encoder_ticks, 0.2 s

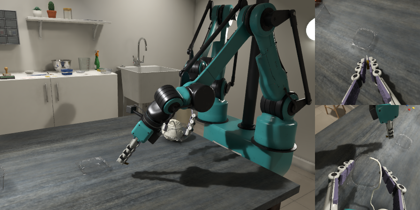R joints -29 -6 134 -1 56 2, 419 32 125, 49 26 -83, 46 -89 0, 82. L joints -2 31 135 28 68 125, 634 43 70, 35 -45 -83, -79 -62 0, 9. Torso joints 17. Camera 935 721 446, -51 -82 -26, -85 52 2
1718,1981,3572,2037,2689,2069,82,2021,2406,3589,2362,2827,3473,9,17

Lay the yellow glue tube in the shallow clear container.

1719,1981,3572,2038,2689,2068,79,1972,2433,3537,2344,2787,3534,8,17
